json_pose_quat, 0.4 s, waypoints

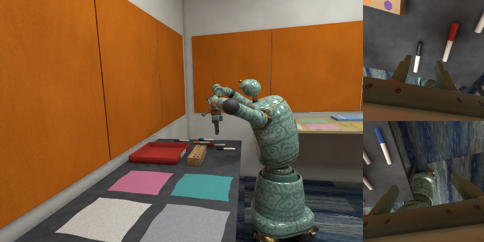R 465 -168 193, 0 0 -100, 0 -100 0, 110. L 440 196 127, -7 0 -100, -2 -100 0, 50. Base. Camera 297 1824 493, 23 -96 -17, -97 -23 -5
{"right": {"position": [0.465, -0.168, 0.193], "rotation": [0.000, -1.000, 0.000, 0.001], "gripper": 0.110}, "left": {"position": [0.440, 0.196, 0.127], "rotation": [0.000, -0.999, 0.008, 0.035], "gripper": 0.050}, "base": [0.000, 0.000, 0.000]}

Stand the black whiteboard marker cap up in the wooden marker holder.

{"right": {"rotation": [0.000, -1.000, 0.000, 0.000]}, "left": {"position": [0.405, 0.205, 0.083], "rotation": [0.001, -0.988, 0.002, 0.152], "gripper": 0.042}}
